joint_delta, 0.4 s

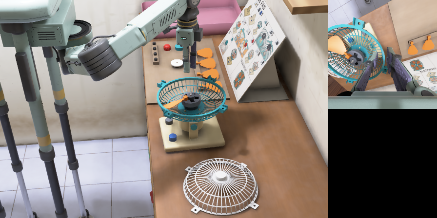R joints 71 114 -67 116 -60 98 -111, 607 -39 209, 2 -2 -100, 29 96 -2, 22. Torso joints 609. Base. Camera 578 -1473 1084, -3 81 -59, 100 2 -3

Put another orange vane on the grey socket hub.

R351487467502474489999500 T502 B500500500
